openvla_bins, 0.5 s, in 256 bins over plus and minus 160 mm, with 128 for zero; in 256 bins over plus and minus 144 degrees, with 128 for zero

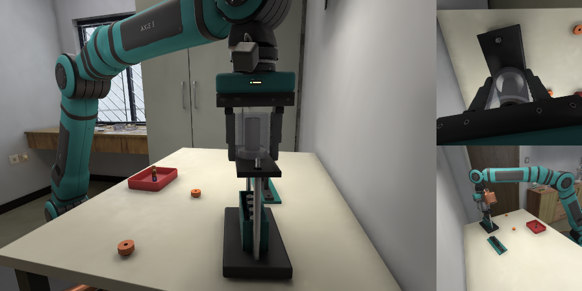R 55 11 359, 2 98 21, -100 1 4, 55. Camera 1090, -2 -98 -22

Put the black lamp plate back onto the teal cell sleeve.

128 133 129 128 128 128 105
